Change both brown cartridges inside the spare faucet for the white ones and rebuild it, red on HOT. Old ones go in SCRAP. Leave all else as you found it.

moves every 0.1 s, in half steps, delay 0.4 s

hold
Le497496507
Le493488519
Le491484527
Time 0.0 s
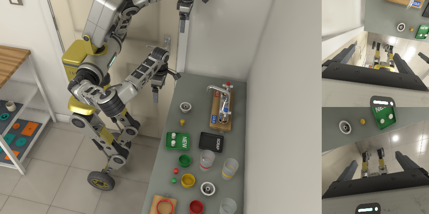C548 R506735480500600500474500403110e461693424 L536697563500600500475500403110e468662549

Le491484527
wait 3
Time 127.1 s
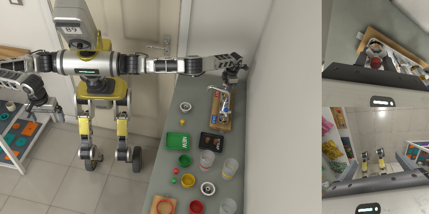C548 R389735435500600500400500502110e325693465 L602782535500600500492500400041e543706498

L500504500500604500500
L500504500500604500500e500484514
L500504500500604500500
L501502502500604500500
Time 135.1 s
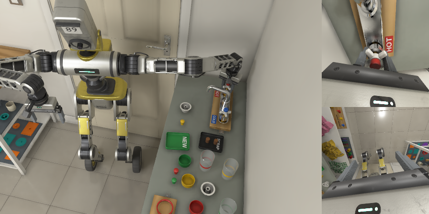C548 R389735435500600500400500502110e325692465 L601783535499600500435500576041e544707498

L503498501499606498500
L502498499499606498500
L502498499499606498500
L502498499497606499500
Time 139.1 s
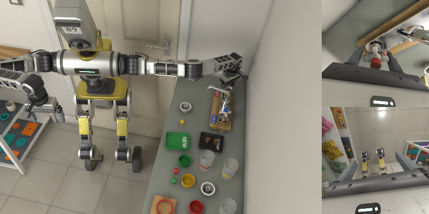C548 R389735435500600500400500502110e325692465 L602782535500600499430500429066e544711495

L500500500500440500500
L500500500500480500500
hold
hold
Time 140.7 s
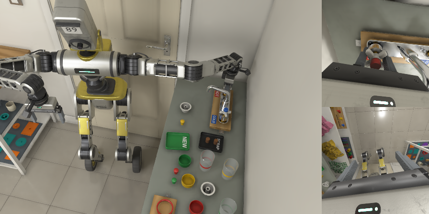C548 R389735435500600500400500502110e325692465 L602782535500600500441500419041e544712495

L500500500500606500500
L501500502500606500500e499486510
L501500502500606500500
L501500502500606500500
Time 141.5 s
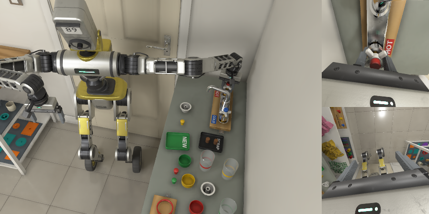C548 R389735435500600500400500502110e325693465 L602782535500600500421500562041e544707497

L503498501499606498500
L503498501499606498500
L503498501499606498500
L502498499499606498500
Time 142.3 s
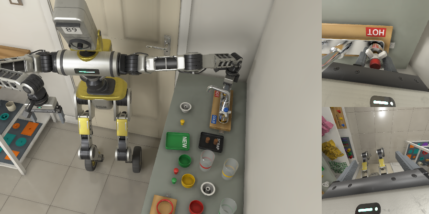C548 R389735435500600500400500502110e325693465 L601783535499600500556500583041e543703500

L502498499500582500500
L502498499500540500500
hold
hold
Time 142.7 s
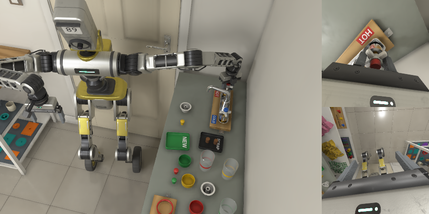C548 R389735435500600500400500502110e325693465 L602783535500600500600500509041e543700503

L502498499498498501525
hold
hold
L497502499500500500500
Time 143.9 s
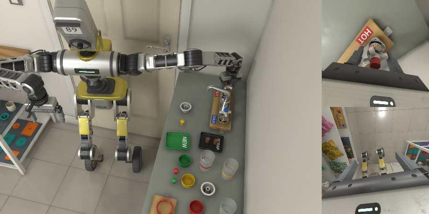C548 R389735435500600500400500502110e325693465 L602782535500600500581500559066e543702502

L500500500500394500500
L500500500500394500500
L499500498498394501500
L499500498498394501500
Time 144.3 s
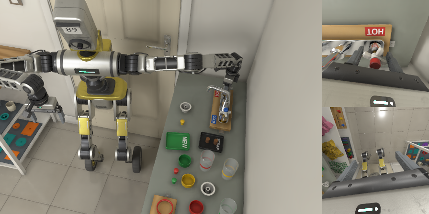C548 R389735435500600500400500502110e325693465 L602782535500600500515500599066e543704499

L500500500500394500500
L500500500500396500500
L500500500500396500500
L501502502501394502500
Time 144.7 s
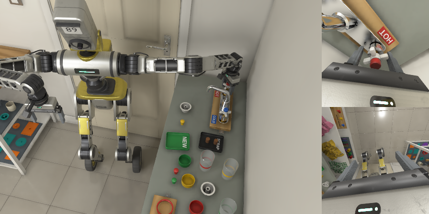C548 R389735435500600500400500502110e325693465 L602782535500600499447500585066e544707498

L500502500501394502500
L500500500500394500500
L500498500500394500500
L500500500500394500500
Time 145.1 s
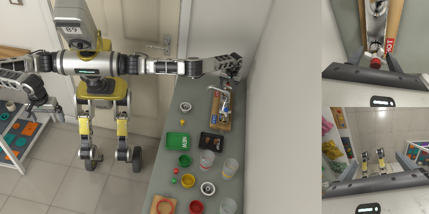C548 R389735435500600500400500502110e325693465 L602782535500600500401500511066e544709496

L500500500500394500500
L500500500500396500500
L500500500500396500500
L500500500500394500500
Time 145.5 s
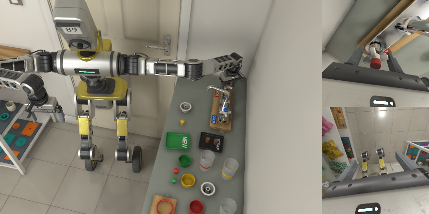C548 R389735435500600500400500502110e325693465 L602782535500600500423500436066e544711495

L500500500500402500500
L500500500500438500500
hold
hold
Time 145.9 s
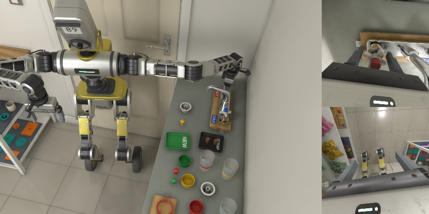C548 R389735435500600500400500502110e325693465 L602782535500600500483500402066e544713494

hold
L500500500500500500460
L500500500500500500460
L500500500500500500460
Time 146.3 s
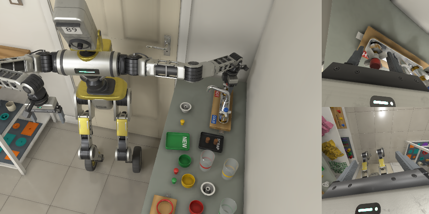C548 R389735435500600500400500502110e325693465 L602782535500600500510500400066e544713494

L500500500500500500460
hold
hold
L500500500500524500500
L500500500500568500500
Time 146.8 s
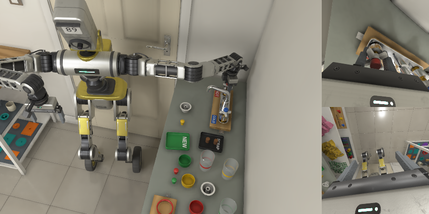C548 R389735435500600500400500502110e325693465 L602782535500600500510500401040e544713494

L500500500500596500500
L500500500500604500500
L500500500500606500500
L500500500500606500500
L500500500500606500500
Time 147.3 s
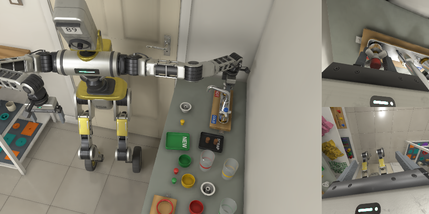C548 R389735435500600500400500502110e325693465 L602782535500600500468500405040e544713494

L500500500500606500500e501486509
L500500500500606500500
L501500502500606500500
L501500502500606500500
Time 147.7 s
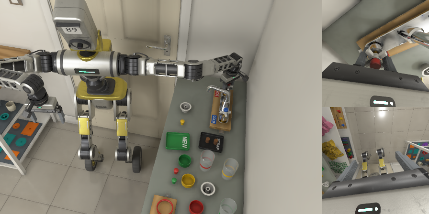C548 R389735435500600500400500502110e325693465 L602782535500600500409500458040e544711495

L501498502500606500500
L503498501500606500500
L503498501500606500500
L503498501500606500500
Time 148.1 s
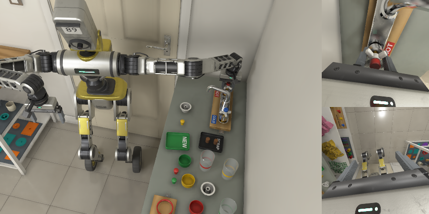C548 R389735435500600500400500502110e325693465 L602782535500600500407500536040e544708497

L503498501500606500500
L503498501500606500500
L503498501500606500500
L503498501500606500500
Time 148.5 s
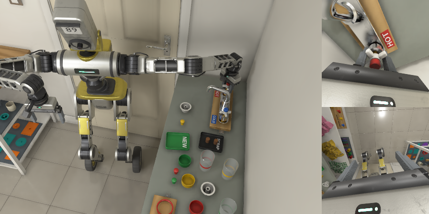C548 R389735435500600500400500502110e325693465 L601782535500600500461500592040e543706498

L503498501500606500500
L502498499500606500500
L502498499500606500500
L502498499499606498500
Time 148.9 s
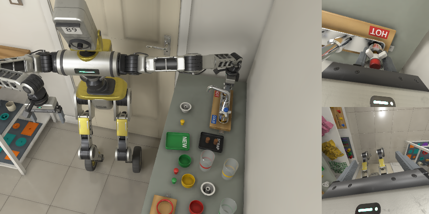C548 R389735435500600500400500502110e325693465 L601783535500600500548500588040e543704500

L502498499499608498500
L502498499500586500500
L501498502500544500500
hold
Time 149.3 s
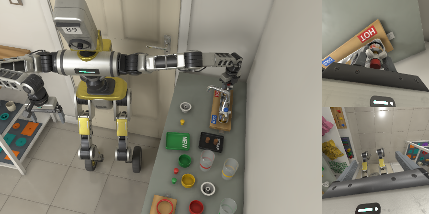C548 R389735435500600500400500502110e325693465 L602783535500600500593500538041e543701502

hold
L502498499500502500525
hold
hold
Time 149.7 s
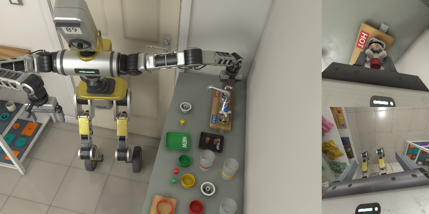C548 R389735435500600500400500502110e325693465 L602783535500600499600500500041e543700504

hold
L498498501
L498478501
L500456500
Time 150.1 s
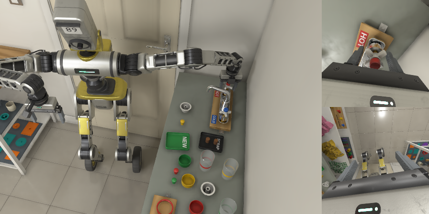C548 R389735435500600500400500502110e325693465 L602782535500600500600500499066e543700504

L500438500
L494428502
L473424506
L450426511
L433432514
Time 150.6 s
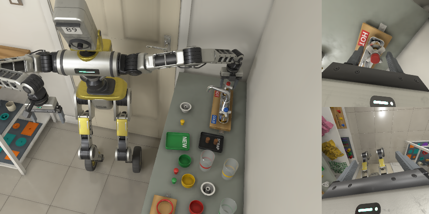C548 R389735435500600500400500502110e325693465 L602772535500600500600500499066e541697503

L424440515
L424448515
L428456513
L444476512
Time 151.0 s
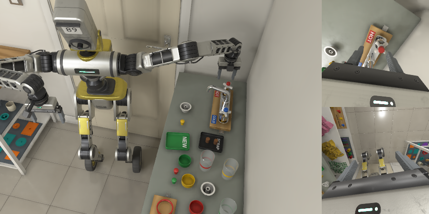C548 R389735435500600500400500502110e325693465 L592758537500600499600500499066e534685498

L465494508
L483502504
hold
hold
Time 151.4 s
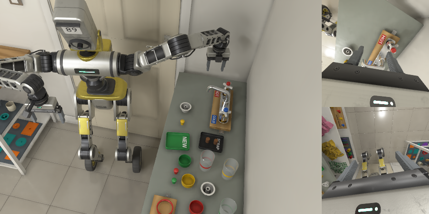C548 R389735435500600500400500502110e325693465 L577748540500600499600500499066e525676494

hold
hold
hold
hold
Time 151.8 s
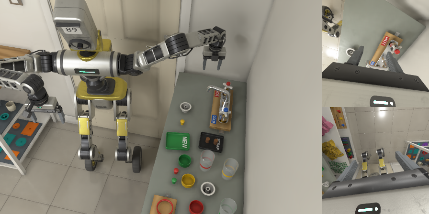C548 R389735435500600500400500502110e325693465 L575748541500600499600500499066e524675493

hold
hold
hold
hold
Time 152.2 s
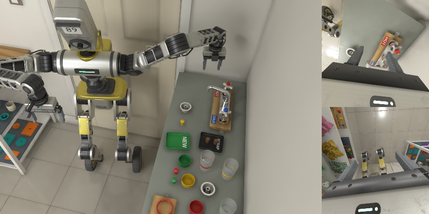C548 R389735435500600500400500502110e325693465 L575748541500600499600500499066e524675493

hold
hold
hold
hold
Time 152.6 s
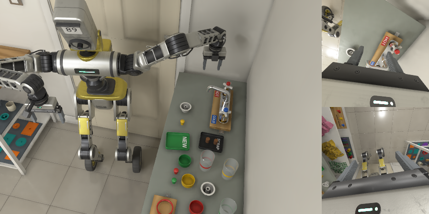C548 R389735435500600500400500502110e325693465 L575748541500600499600500499066e524675493

done
